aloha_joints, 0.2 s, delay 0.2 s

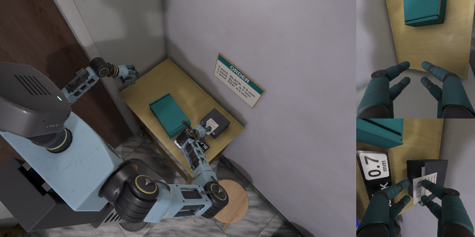R joints 37 42 -82 95 2 -58 89, 504 -197 81, 63 -9 -77, 76 -11 64, 22, tips 19 -19 131, 19 19 131, -19 19 131, -19 -19 131. L joints -10 24 0 118 29 -70 -7, 473 256 190, 55 -19 -81, -77 26 -58, 22, tips 19 19 131, 19 -19 131, -19 -19 131, -19 19 131. Torso joints 856. Base. Camera 116 -340 1161, 30 25 -92, 63 -78 0
[-0.178, 0.423, -0.007, 2.065, 0.507, -1.226, -0.116, 0.19, 0.019, 0.019, 0.131, 0.019, -0.019, 0.131, -0.019, -0.019, 0.131, -0.019, 0.019, 0.131, 0.648, 0.737, -1.438, 1.656, 0.041, -1.011, 1.556, 0.20, 0.019, -0.019, 0.131, 0.019, 0.019, 0.131, -0.019, 0.019, 0.131, -0.019, -0.019, 0.131, 0.856, 0.000, 0.000, 0.000]

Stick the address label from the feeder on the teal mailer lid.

[-0.178, 0.423, -0.006, 2.065, 0.507, -1.225, -0.116, 0.19, 0.019, 0.020, 0.131, 0.019, -0.019, 0.131, -0.019, -0.019, 0.131, -0.019, 0.019, 0.131, 0.649, 0.737, -1.437, 1.652, 0.042, -1.008, 1.554, 0.10, 0.019, -0.014, 0.131, 0.019, 0.013, 0.131, -0.019, 0.014, 0.131, -0.019, -0.014, 0.131, 0.856, 0.000, 0.000, 0.000]
